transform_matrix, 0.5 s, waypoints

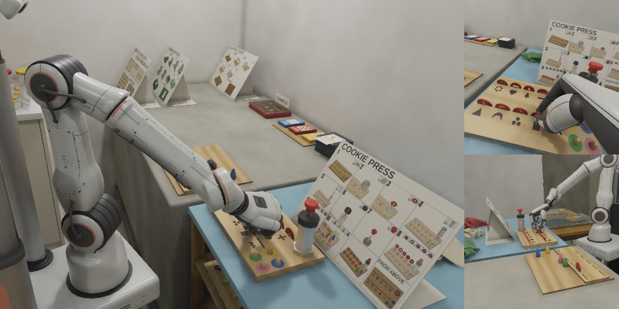R 449 -187 867, 23 35 -91, 91 -42 6, 0, tips 21 54 176, 23 76 179, 9 64 89, -15 61 79, -31 60 72. Base. Camera -196 -792 1520, 60 67 -44, 76 -65 6
matrix: 0.355 0.907 0.226 0.449 0.838 -0.416 0.353 -0.187 0.414 0.064 -0.908 0.867; gripper: 0.000; thumb: 0.021 0.054 0.176; index: 0.023 0.076 0.179; middle: 0.009 0.064 0.089; ring: -0.015 0.061 0.079; little: -0.031 0.060 0.072
base: 0.000 0.000 0.000

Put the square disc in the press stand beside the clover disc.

gripper: 0.010; thumb: 0.021 0.043 0.176; index: 0.022 0.086 0.179; middle: 0.009 0.063 0.095; ring: -0.015 0.059 0.084; little: -0.031 0.058 0.076
